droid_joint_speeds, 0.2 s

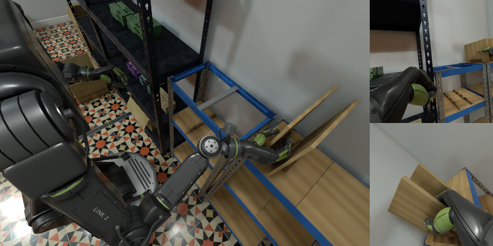R joints -1 31 0 109 136 49 -21, 536 -444 409, 100 0 -1, 0 -100 0, 21, tips 15 28 125, 21 64 125, 4 64 125, -12 64 121, -28 67 109. L joints -47 43 -8 129 18 12 37, 282 153 286, 45 -67 -59, -79 1 -61, 0, tips 14 -42 123, 21 -51 125, 4 -49 125, -12 -51 122, -28 -53 110. Torso joints 465. Base. Camera 139 -453 828, 37 42 -83, 80 -60 5

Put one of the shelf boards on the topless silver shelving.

[0.01, 0.00, 0.00, -0.01, 0.01, 0.00, 0.00, 0.79, 0.000, 0.011, -0.002, 0.000, 0.000, 0.000, 0.000, 0.000, 0.000, 0.000, 0.000, 0.000, 0.000, 0.000, 0.000, 0.00, 0.00, 0.00, 0.00, 0.00, 0.00, 0.00, 1.00, 0.000, 0.000, 0.000, 0.000, 0.000, 0.000, 0.000, 0.000, 0.000, 0.000, 0.000, 0.000, 0.000, 0.000, 0.000, 0.000, 0.000, 0.000, 0.00]
